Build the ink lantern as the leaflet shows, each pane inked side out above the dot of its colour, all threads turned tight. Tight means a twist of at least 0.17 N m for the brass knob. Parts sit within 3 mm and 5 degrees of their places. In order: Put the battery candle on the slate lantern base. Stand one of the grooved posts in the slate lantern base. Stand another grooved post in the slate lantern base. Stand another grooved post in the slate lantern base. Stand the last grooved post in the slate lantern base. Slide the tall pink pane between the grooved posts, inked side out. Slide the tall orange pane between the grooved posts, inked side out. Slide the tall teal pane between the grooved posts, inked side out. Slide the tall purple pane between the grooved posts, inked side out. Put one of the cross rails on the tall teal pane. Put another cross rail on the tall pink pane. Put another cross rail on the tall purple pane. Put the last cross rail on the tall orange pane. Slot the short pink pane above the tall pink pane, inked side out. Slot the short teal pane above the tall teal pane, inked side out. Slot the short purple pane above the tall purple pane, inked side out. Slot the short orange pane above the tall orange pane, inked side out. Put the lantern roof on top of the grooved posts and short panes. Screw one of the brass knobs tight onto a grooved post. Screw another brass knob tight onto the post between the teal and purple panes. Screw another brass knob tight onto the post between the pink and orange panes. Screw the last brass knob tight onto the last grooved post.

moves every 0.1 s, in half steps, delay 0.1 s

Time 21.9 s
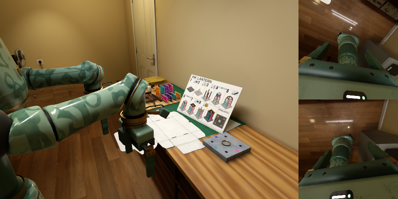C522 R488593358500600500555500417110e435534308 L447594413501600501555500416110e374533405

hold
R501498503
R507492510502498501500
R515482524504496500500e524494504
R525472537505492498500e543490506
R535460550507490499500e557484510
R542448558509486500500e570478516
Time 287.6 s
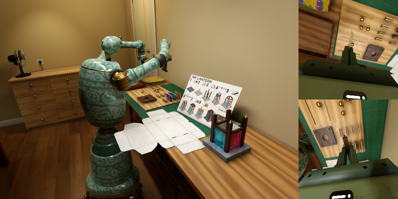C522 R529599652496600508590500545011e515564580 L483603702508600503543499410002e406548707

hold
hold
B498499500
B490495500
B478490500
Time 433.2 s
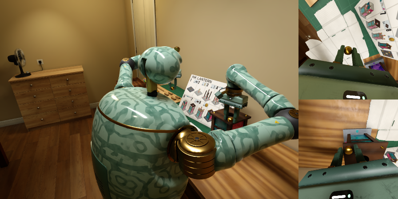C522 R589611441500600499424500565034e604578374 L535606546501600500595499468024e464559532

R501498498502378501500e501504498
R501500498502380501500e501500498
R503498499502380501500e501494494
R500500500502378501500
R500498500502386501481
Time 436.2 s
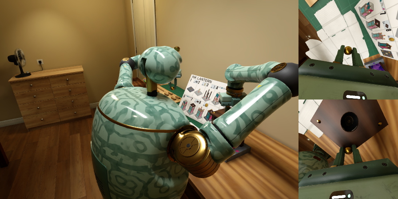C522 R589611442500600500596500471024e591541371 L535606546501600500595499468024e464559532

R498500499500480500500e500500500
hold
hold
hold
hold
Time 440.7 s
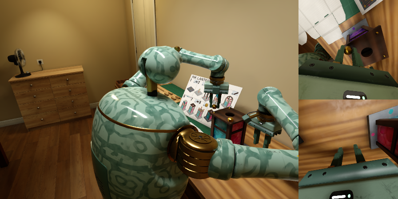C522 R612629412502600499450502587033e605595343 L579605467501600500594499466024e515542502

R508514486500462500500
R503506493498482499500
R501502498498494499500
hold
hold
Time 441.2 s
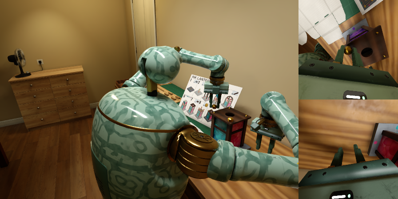C522 R614631411502600499435502576033e605598342 L579605467501600500594499466024e515542502

L498510490
L496520485
L497520488
L498516495
L497512497
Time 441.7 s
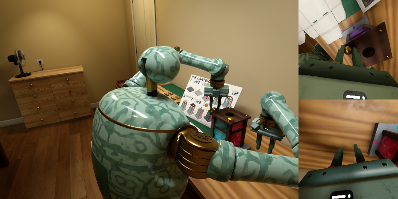C522 R614631411502600499435502576033e605598342 L579610465501600499594499466024e517543501

L498508499501508498500
L498506499500550500500
L501506498499594502500
L501506498499616502500
L501506498497622501500
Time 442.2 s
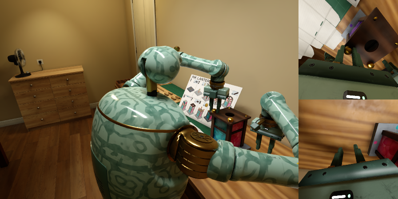C522 R614631411502600499435502576033e605598342 L579610465501600500561499421024e518550505

L499506497497624501500
L499506497497624501500
L499504497497624501500
L497504497497622501500
L497504497497622501500
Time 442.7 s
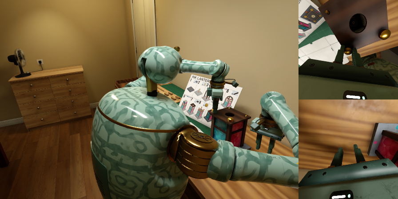C522 R614631411502600499435502576033e605598342 L579610464500600499445500416024e522562509

L497504497497624501500
L497504497497622501500
L497504497497624501500e516552498
L496504498499622502500
L496504500499622502500
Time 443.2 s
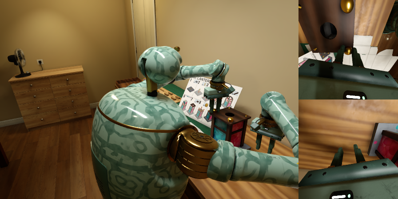C522 R614631411502600499435502576033e605598342 L578610464500600500401500512024e525574509

L496504500498624504500e505524498
L497504501498624504500e503506497
L497504501499622502500e500500500
L497504503499622502500e497498503
L498504504499622502500e496500505
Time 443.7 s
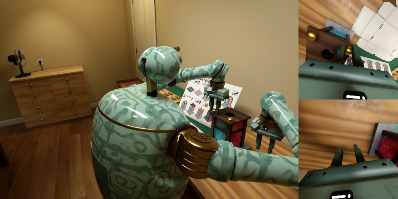C522 R614631410502600499435502576033e605598342 L578610464500600501468499595024e525577509

L498504504499622502500e499504502
L499504502499624502500e499504502
L501504503499622502500e499506502
L501504503499624502500e499506502
L501504503499616502500
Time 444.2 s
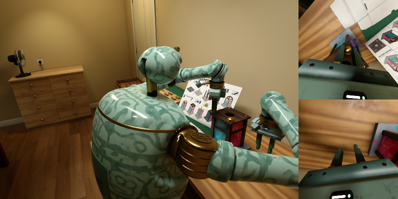C522 R614631411502600499435502576033e605598342 L578610465501600501563499577024e525577509

L500504500499572502500
L500504500500528500500
hold
hold
hold
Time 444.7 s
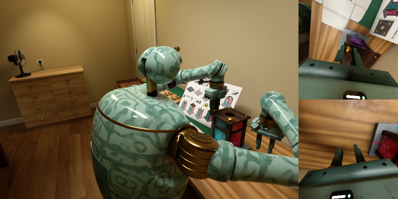C522 R614631410502600499435502576033e605598342 L578610465501600501585499553024e526580509

L498504499502450501510
L496504498502400501500
L496502498500380500500
L496498498501378498500
L496498498503378499500
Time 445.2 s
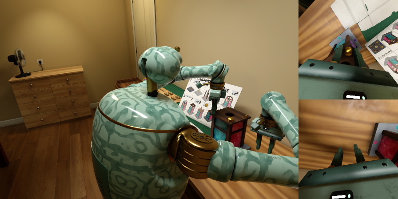C522 R614631411502600499435502576033e605598342 L578611465500600501520499598034e524570510

L499498497501380498500
L499498497501380498500
L498498499500378500500
L499498497502378501500
L501498498503380499500
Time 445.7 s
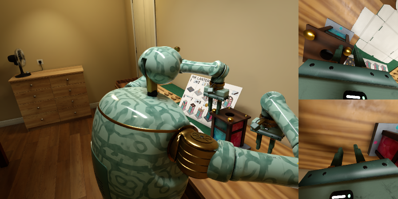C522 R614631411502600499435502576033e605598342 L578611464499600500421499561034e520557507

L501498498503380499500
L501498498501380498500e488450477
L500498500503380499500
L500498500502378501500
L502498501502378501500e493472482
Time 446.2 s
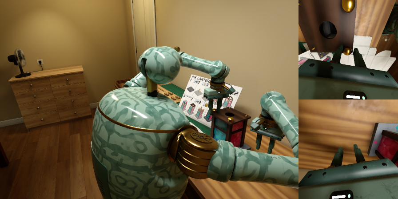C522 R614631410502600499435502576033e605598342 L578611464499600499416499445034e518545501

L502498501503378499500e498492495
L500498500503380499500e499500502
L500498500501380498500e498502505
L499498502501378498500e497498501
L499500502503380499500e499496497
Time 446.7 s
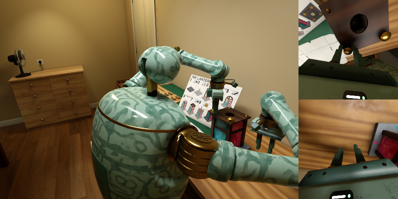C522 R614631411502600499435502576033e605598342 L579611464501600499512499401034e517543501

L499500502502378501500e499496497
L499498502502378501500e500500500
L497498503503378499500e499500502
L497498501503388499482e497498501
L497500501501430498500
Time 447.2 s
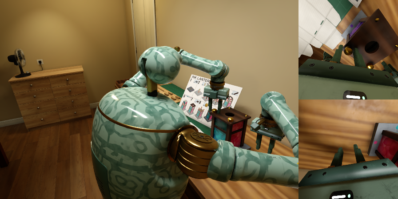C522 R614631411502600499435502576033e605598342 L579611465501600500590499456024e517542500

L500500500500474500500
hold
L498500499500508500500
L498500499498550499500
L501500498498596499500
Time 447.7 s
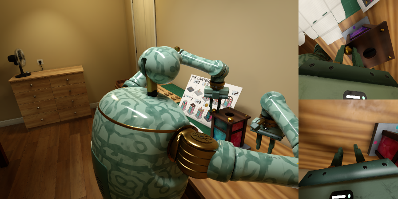C522 R614631410502600499435502576033e605598342 L579611465501600500588499453024e517544501

L501500498498616499500
L502500496497620501500
L500500496497622501500
L500500496497622501500
L498500495497622501500
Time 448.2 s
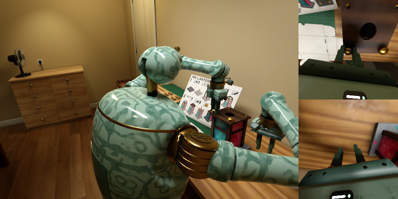C522 R614631411502600499435502576033e605598342 L579611464500600500498500400024e520556507

L497500497497620501500
L497500497496622500500
L497500497497622501500
L497500497497622501500
L497500497497620501500e516548498
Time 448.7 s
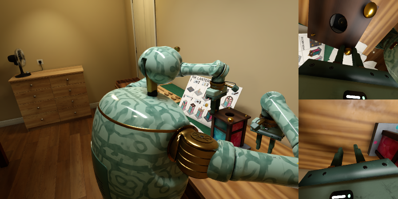C522 R614631411502600499435502576033e605598342 L578611464500600500409500458024e523569509

L496500498499622502500
L496500498499620502500
L496500500499622502500e508526497
L496500500499622502500e503514499
L497500501499620502500e500504500
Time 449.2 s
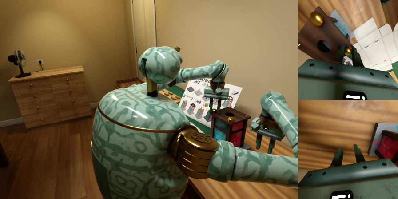C522 R614631411502600499435502576033e605598342 L578611464499600500423499564024e526577509

L497500501499620502500e500498500
L497500503499620502500e497494503
L498500504499622502500e500498500
L499500502499622502500e500504500
L499500502499622502500e500504500
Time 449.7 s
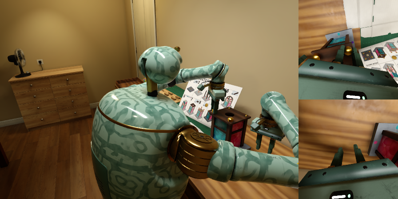C522 R614631410502600499435502576033e605598342 L578611465500600501534499594024e526577509

L501500503499622502500e499502502
L501500503497614501500e499502502
L500500500499570502500
L498500499500526500500
hold
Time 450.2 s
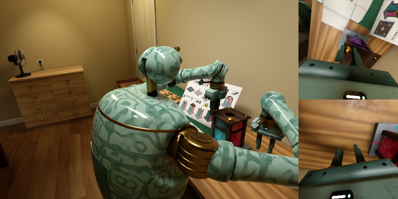C522 R614631411502600499435502576033e605598342 L578611465501600501584499554024e525578509

hold
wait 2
L498500499500450500510
L496500498500400500500
L496498498500380500500
L496496498503378499500
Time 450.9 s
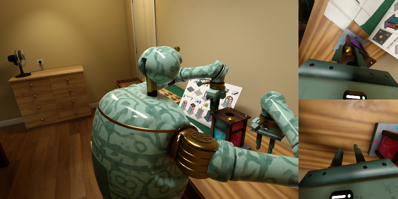C522 R614631411502600499435502576033e605598342 L578611465500600501552499586034e524571510

L498498499503378499500
L498498499501378498500
L499498497501380498500
L499498497500378500500
L499498497500380500500
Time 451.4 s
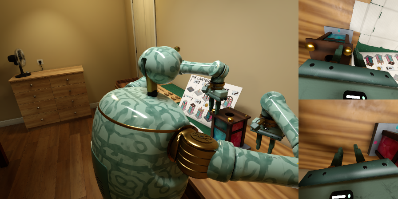C522 R614631411502600499435502576033e605598342 L578611464499600501445499584034e521558508

L499498497503380499500
L499498497503380499500
L501498498502378501500e489452475
L500498500502380501500
L500498500503380499500
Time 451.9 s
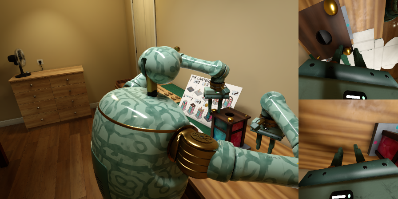C522 R614631411502600499435502576033e605598342 L578611464499600499403499476034e518546502

L500498500503378499500e493482490
L500498500503380499500e497498501
L501500503503380499500e498502504
L501498503503378499500e497498501
L500498500500380500500e499500502
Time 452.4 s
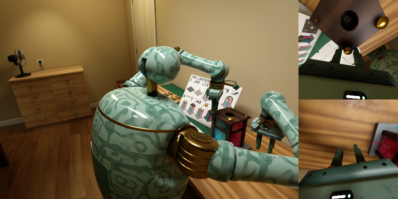C522 R614631411502600499435502576033e605598342 L579611464500600499469500405034e517543501

L500498500501380498500e497498501
L499500502503378499500e497500503
L498498504502378501500e498498499
L497498501502378501500e498498499
L497498501503386499482e499496497
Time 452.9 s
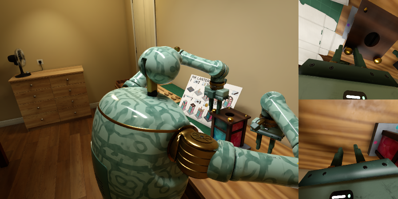C522 R614631411502600499435502576033e605598342 L579611465501600500572499431034e517543501

L498500499503428499500
hold
hold
L498500499498508499500
L498500499498550499500
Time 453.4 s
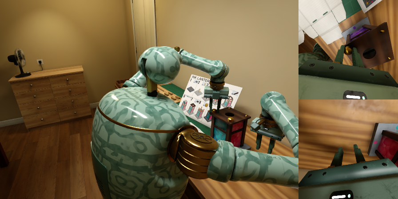C522 R614631411502600499435502576033e605598342 L579611465501600501594499466024e516542500

L501500498498596499500
L501500498497618501500
L501500498497620501500
R498498499 L499500497497622501500
L499500497498620499500
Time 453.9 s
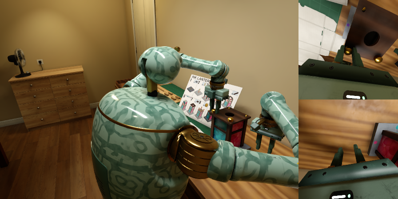C522 R614631411502600499435502576033e605598342 L579611465500600500521500402024e519554506

L499500497497622501500
L499500497497622501500
L497500497497622501500
L497500497497622501500
L497500497497622501500
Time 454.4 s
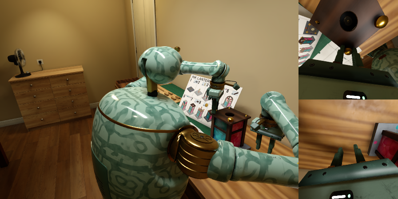C522 R614631411502600499435502576033e605598342 L578611464500600500428500430024e523566509

L497500497497622501500e515554500
L496500498497620501500
L496500498499620502500
L496500498499622502500e509526495
L497500501499620502500e503510499
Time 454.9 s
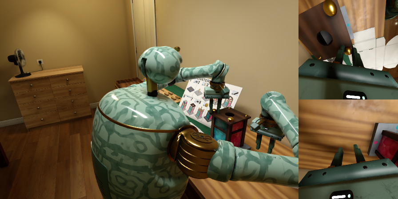C522 R614631411502600499435502576033e605598342 L578611464500600500406500534024e526577509

L497500501499620502500e500498500
L497500501499622502490e497496503
L497500501499622502500e497496503
L498500504499622502500e500498500
L499500502499620502500e500504500
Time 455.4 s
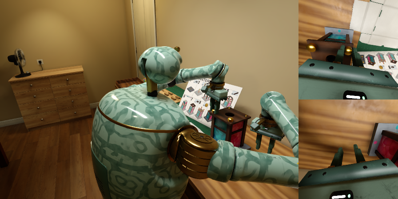C522 R614631411502600499435502576033e605598342 L578611464500600501490499599024e525577509

L499500502499620502500e500504500
L499500502499622502500e500500500
L502500501499614502500e500498500
L500500500500572500500
L500500500500528500500
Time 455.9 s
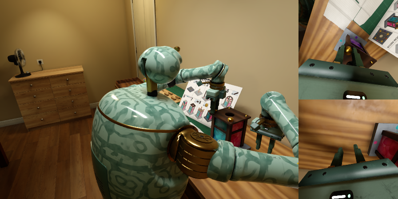C522 R614631411502600499435502576033e605598342 L578611465501600501583499556024e525578509

hold
hold
hold
L498500499500450500510
L496500498500400500500
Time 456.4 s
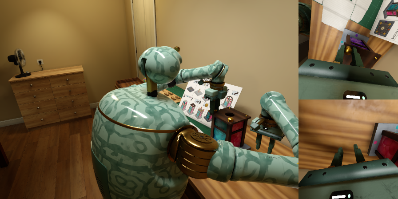C522 R614631411502600499435502576033e605598342 L578611465500600501576499565024e525576509

L496500498501380498500
L496496498503378499500
L496496498503378499500
L497498497501378498500
L499498497501378498500
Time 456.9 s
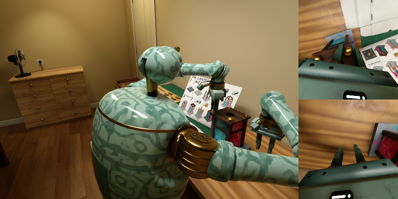C522 R614631411502600499435502576033e605598342 L578611465499600501486499599034e522563509

L498498499500380500500
L499498497502378501500
L499498497503380499500
L501498498503380499500
L500498500503380499500
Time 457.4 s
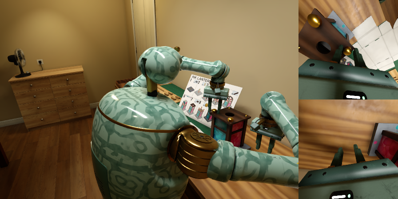C522 R614631411502600499435502576033e605598342 L578611464499600500402499520034e519551505

L500498500502378501500e488452473
L501498498501378498500e492460474
L500498500503380499500e493482490
L500498500503380499500e499496497
L502498501503380499500e500500500
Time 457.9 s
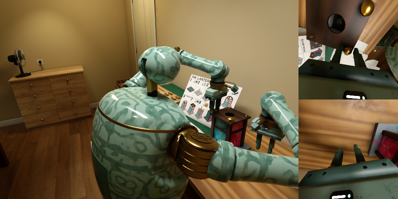C522 R614631410502600499435502576033e605598342 L578611464500600499431499428034e517543501

L500498500501378498500e497498501
L499500502500378500500e499500502
L498500504502378501500e500500500
L499500502503380499500e500500500
L498498499503380499500e498498499
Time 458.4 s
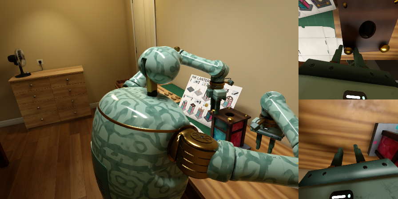C522 R614631411502600499435502576033e605598342 L579611465501600500545499411034e517543501

L497498501503380499500e497498501
L497498501503386499482e498496499
L497498501500428500500
L500498500500472500500
hold
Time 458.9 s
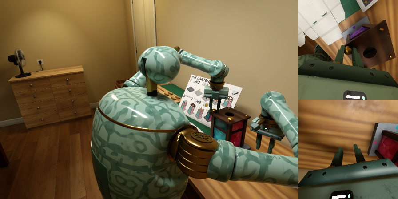C522 R614631410502600499435502576033e605598342 L578611465501600500594499467024e516542500

L498500499500508500500
L498500499498552499500
L499500497498596499490
L501500498497616501500
L501500498497622501500
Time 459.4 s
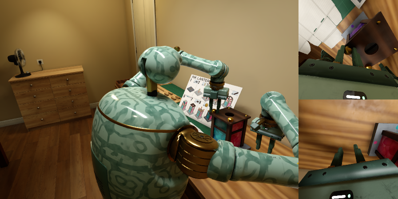C522 R614631411502600499435502576033e605598342 L579611465501600500570499429024e518548504

L499500497497622501500
L497500497496620500500
L497500497496620500500
L497500497497622501500
L497500497497622501500
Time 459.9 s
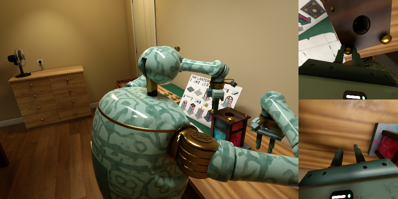C522 R614631411502600499435502576033e605598342 L579611464501600499467500406024e521561509

L497500497497622501500
L497500497497622503500
L497500497497622503500e516548498
L496500498497620501500
L496500498499620502500
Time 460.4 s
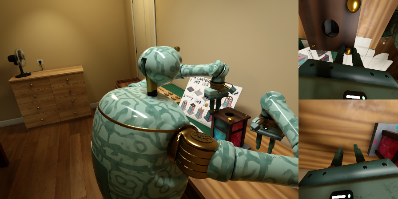C522 R614631411502600499435502576033e605598342 L578611464500600499400500501024e524574510

L496500498499622502500
L497500501499620502500e503516499
L497500501499622502500e497498503
L497500501499622502500e497492501
L497500501499622502500e497496503
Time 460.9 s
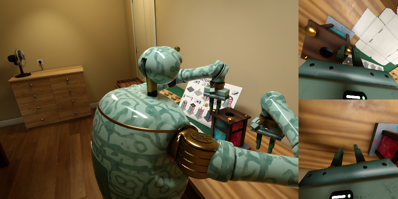C522 R614631411502600499435502576033e605598342 L578611464500600501448499585024e526577509

L499500502499620502500e499502502
L499500502499620502500e500502500
L499500502499620502500e500500500
L499500502499620502500e500500500
L499500502499612502500e499504502
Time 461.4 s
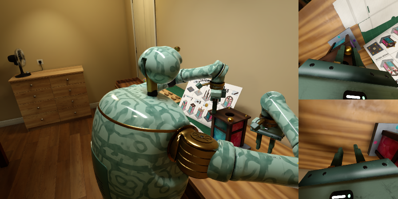C522 R614631410502600499435502576033e605598342 L578611465500600501553499585024e525578509

L500500500499572502500
L500500500499528502500
hold
L498500499
hold
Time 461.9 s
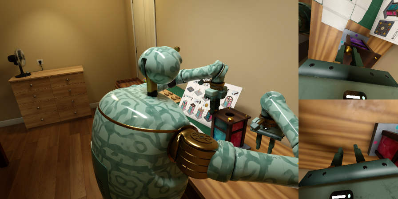C522 R614631411502600499435502576033e605598342 L578611465501600501584499554024e526579509

hold
hold
L496500498
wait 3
L496500500500450500511
L496500500500400500500
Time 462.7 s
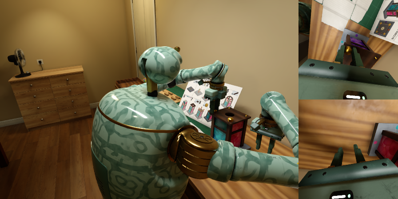C522 R614631411502600499435502576033e605598342 L578611465501600501576499565026e525577510

L496500498500380500500
L498498499502380501500
L498498499502378501500
L497498497501378498500
L497498497501380498500
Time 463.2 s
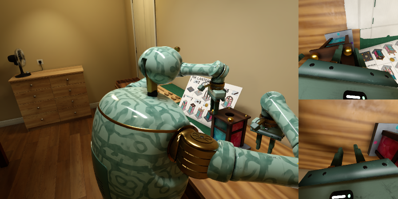C522 R614631411502600499435502576033e605598342 L577611464499600501464499593035e522563509

L498498499503380499500
L501498498502380501500
L501498498502378501500
L499498497503378499500e486446478
L498498499503378499500
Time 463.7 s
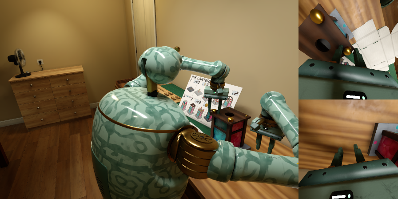C522 R614631411502600499435502576033e605598342 L578611464499600500402499519035e519551505

L500496500503378499500
L502498501503378499500
L502498501501380498500e495484491
L500498500501380498500e497498501
L499500502502380501500e499502502
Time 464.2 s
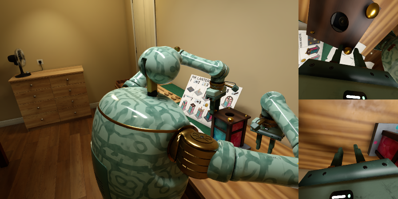C522 R614631411502600499435502576033e605598342 L578611464500600499449499414035e517543501

L500498500502378501500e500500500
L500498500503378499500e499500502
L499498502503380499500e497498501
L497500501503380499500e497500503
L499500502503378499500e498498499
